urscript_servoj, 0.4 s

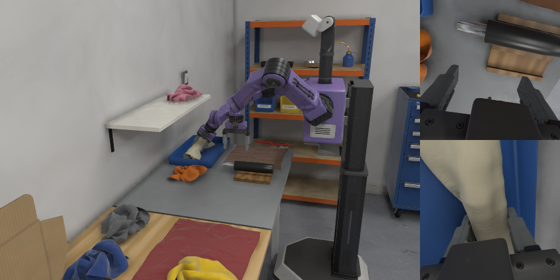R joints 94 6 54 57 -86 -51 -12, 715 -59 39, 55 0 -84, 84 -1 55, 52. L joints 146 37 29 121 -41 -66 -21, 430 206 152, 0 0 -100, -100 -1 0, 94. Torso joints 734. Base. Camera 57 1772 732, 29 -90 -32, -95 -30 -3
servoj([1.6371, 0.0983, 0.9503, 0.9865, -1.4955, -0.8881, -0.2066]) # right
rq_move(114) # right
servoj([2.5416, 0.6513, 0.5078, 2.1102, -0.7090, -1.1603, -0.3613]) # left
rq_move(0) # left
set_torso([0.734])
set_base([0.000, 0.000, 0.0000])

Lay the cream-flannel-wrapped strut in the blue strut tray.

servoj([1.5263, -0.0231, 1.0234, 0.6398, -1.3751, -0.8977, -0.4645]) # right
rq_move(138) # right
servoj([2.5452, 0.6538, 0.5060, 2.1150, -0.7110, -1.1592, -0.3599]) # left
set_base([0.000, 0.000, 0.0005])
